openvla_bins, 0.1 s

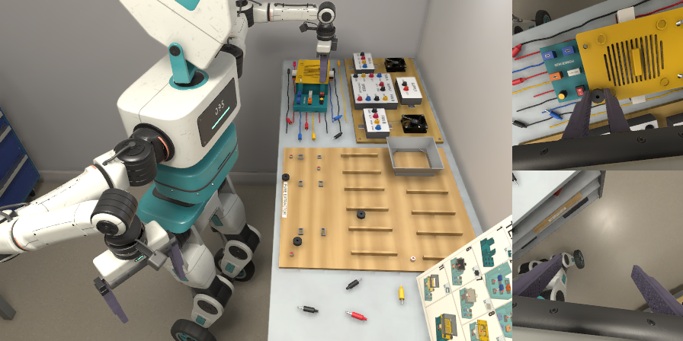R -214 253 860, 6 72 69, -74 50 -45, 128. L 265 -370 1650, 6 72 69, 23 -69 69, 24. Base. Camera 993, -6 -72 -69

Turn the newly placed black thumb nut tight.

128 128 128 128 128 128 255 128 128 128 130 158 155 28 128 128 128
